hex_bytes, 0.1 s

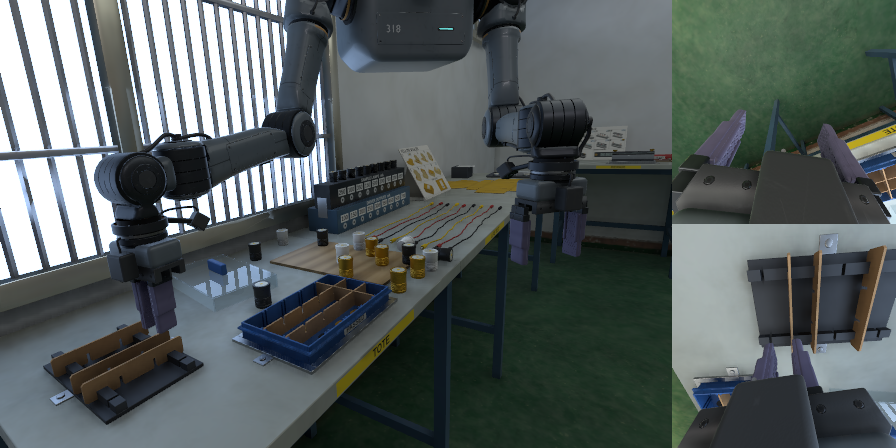R -277 250 496, 0 100 0, -88 0 48, 22. L 341 211 590, 0 100 0, -97 0 -25, 94. Base. Camera 332, -1 24 97, 100 6 0

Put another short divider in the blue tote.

85383080680B7F9861C3C800800800800800800000800800800
